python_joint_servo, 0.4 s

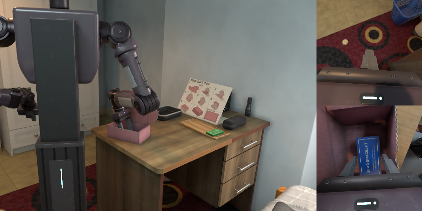R joints -21 23 -17 110 19 -102 130, 282 -285 33, -22 -29 -93, -80 60 0, 64. L joints -23 47 -35 122 21 -49 39, 389 205 85, 64 0 -77, 0 -100 0, 0. Torso joints 785. Base. Camera -1108 -139 610, 93 -21 -29, -21 -98 4
right.servo_j([-0.358, 0.401, -0.295, 1.923, 0.329, -1.780, 2.268])
right.gripper.move(0.064)
left.servo_j([-0.393, 0.819, -0.609, 2.129, 0.358, -0.859, 0.684])
left.gripper.move(0.000)
torso.move(0.785)
base.move(0.000, 0.000, 0.000)

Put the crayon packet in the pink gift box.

right.servo_j([-0.360, 0.411, -0.291, 1.955, 0.330, -1.808, 2.267])
right.gripper.move(0.069)
